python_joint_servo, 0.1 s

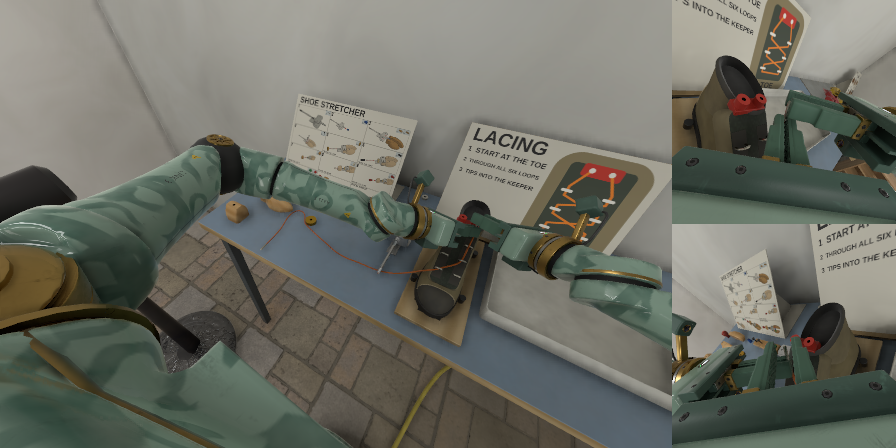R joints 77 38 -87 101 35 -23 73, 590 -16 217, 61 72 -34, 64 -70 -32, 20. L joints 83 35 -101 101 -4 -20 122, 577 -4 193, 60 -74 -30, -60 -67 44, 3. Torso joints 335. Base. Camera 135 43 572, 58 37 -72, 54 -84 0
right.servo_j([1.346, 0.658, -1.515, 1.770, 0.612, -0.404, 1.269])
right.gripper.move(0.020)
left.servo_j([1.453, 0.606, -1.769, 1.756, -0.076, -0.358, 2.130])
left.gripper.move(0.003)
torso.move(0.335)
base.move(0.000, 0.000, 0.000)

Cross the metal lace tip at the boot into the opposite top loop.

right.servo_j([1.345, 0.671, -1.513, 1.783, 0.612, -0.404, 1.269])
left.servo_j([1.455, 0.605, -1.770, 1.755, -0.074, -0.357, 2.129])
left.gripper.move(0.000)
